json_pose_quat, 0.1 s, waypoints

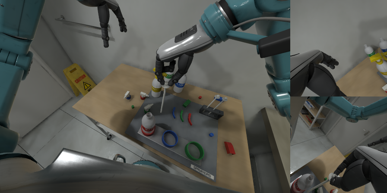R 344 -7 1205, 1 0 -100, 8 100 0, 0, tips 15 37 124, 16 59 125, 6 45 63. L 496 200 1257, 10 -3 -99, -97 22 -10, 96, tips 15 12 123, 21 -106 124, 4 -106 125. Base. Camera 129 15 1397, 61 12 -78, 20 -98 0
{"right": {"position": [0.344, -0.007, 1.205], "rotation": [0.003, 0.038, 0.999, -0.002], "gripper": 0.000, "thumb": [0.015, 0.037, 0.124], "index": [0.016, 0.059, 0.125], "middle": [0.006, 0.045, 0.063]}, "left": {"position": [0.496, 0.200, 1.257], "rotation": [0.029, -0.624, 0.779, -0.044], "gripper": 0.096, "thumb": [0.015, 0.012, 0.123], "index": [0.021, -0.106, 0.124], "middle": [0.004, -0.106, 0.125]}, "base": [0.000, 0.000, 0.000]}

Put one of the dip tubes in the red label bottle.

{"right": {"position": [0.328, 0.034, 1.212], "rotation": [0.002, -0.027, 1.000, 0.000], "gripper": 0.001, "thumb": [0.016, 0.047, 0.121], "index": [0.018, 0.049, 0.122]}}
